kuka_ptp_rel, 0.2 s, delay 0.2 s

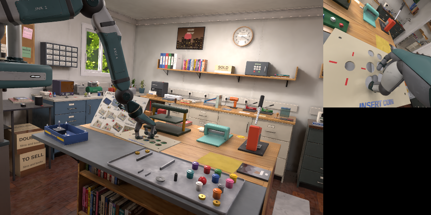R joints -48 62 101 -20 0, 434 435 138, 0 1 -100, 67 74 1, 10, tips 18 29 107, 18 62 109, 7 45 63. Torso joints 860. Base. Camera 851 -404 452, -38 91 -16, 91 40 9

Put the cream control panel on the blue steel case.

PTP_REL {A1 0.04, A2 -0.12, A3 0.21, A4 -0.10, A5 -0.03}
GRIP(0.0)
